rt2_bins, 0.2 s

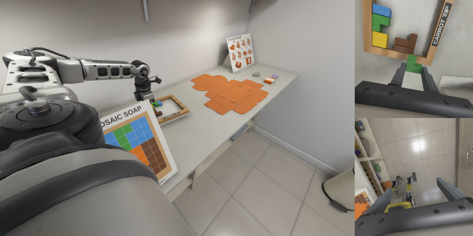R 367 -256 393, 0 0 -100, 0 -100 0, 110. L 321 544 89, 1 0 -100, -16 -99 0, 38. Base. Head 49 42. Camera 96 62 495, 49 56 -67, 75 -66 0

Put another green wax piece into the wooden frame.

0 128 129 128 128 128 128 0 128 129 128 127 127 130 255 140 128 128 128 128
